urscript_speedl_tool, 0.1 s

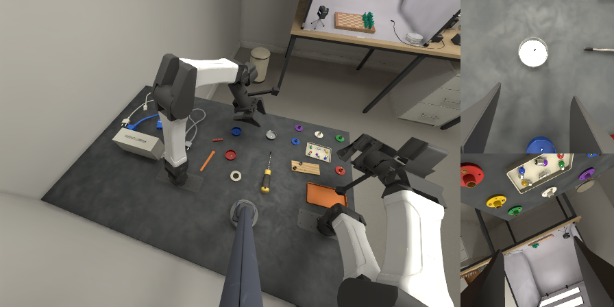R 432 495 266, 19 56 81, -89 -25 38, 75. L 138 513 472, 45 88 -15, -39 4 -92, 75. Camera 628, 0 87 50, 100 0 0

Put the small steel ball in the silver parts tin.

halt
